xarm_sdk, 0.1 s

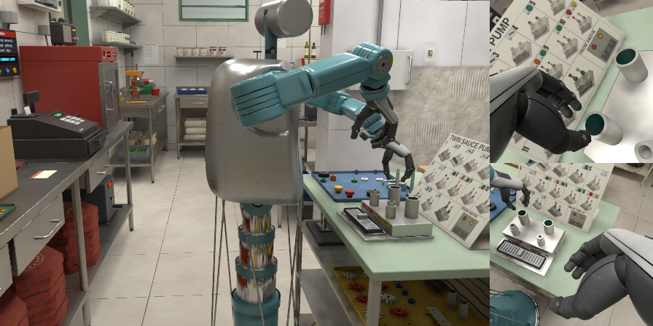R 258 -323 334, -35 43 -83, 94 13 -33, 40, tips 15 19 125, 21 74 125, 4 74 125. L 464 6 145, 1 1 -100, -93 38 -1, 29, tips 15 -24 124, 24 -69 125, 6 -69 125. Base. Camera -53 -1414 529, 1 97 -23, 100 -1 0
right.set_servo_cartesian([258.2, -323.0, 334.2, -158.4, -26.7, 87.6])
right.set_gripper_position(356)
right.move_thumb(15.2, 19.0, 124.6)
right.move_index(21.1, 74.4, 125.1)
right.move_middle(4.2, 74.0, 124.9)
left.set_servo_cartesian([463.9, 6.0, 144.5, -179.5, 0.9, -112.1])
left.set_gripper_position(261)
left.move_thumb(15.2, -24.5, 124.4)
left.move_index(24.0, -68.7, 125.4)
left.move_middle(5.9, -69.2, 125.3)
base.move(0.0, 0.0, 0.0)

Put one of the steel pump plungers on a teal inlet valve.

right.set_servo_cartesian([258.5, -322.9, 334.2, -158.4, -26.7, 87.6])
right.move_thumb(15.3, 19.1, 124.6)
right.move_index(21.1, 73.9, 125.2)
right.move_middle(4.1, 73.6, 124.2)
left.set_servo_cartesian([486.2, 40.8, 162.5, -179.5, 0.9, -109.1])
left.set_gripper_position(204)
left.move_thumb(15.2, -30.5, 123.4)
left.move_index(23.0, -65.7, 124.4)
left.move_middle(5.9, -66.2, 124.3)
base.move(-0.1, 0.2, 0.0)
